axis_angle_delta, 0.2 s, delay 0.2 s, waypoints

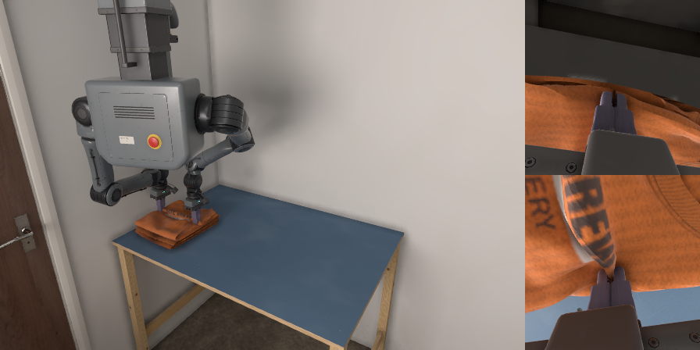R 365 46 70, 0 0 -100, 94 -34 0, 5. L 447 279 71, 5 13 -99, 94 -34 0, 4. Base. Camera -1023 -615 892, 90 22 -37, 23 -97 -1

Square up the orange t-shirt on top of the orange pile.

right position: -0.1 0.0 -0.2; rotation: 0.00 -1.00 -0.07 0.5; gripper: 0.7
left position: 0.0 0.1 -0.2; rotation: -0.96 0.27 -0.08 0.3; gripper: 1.4
base: 0.0 0.0 0.0
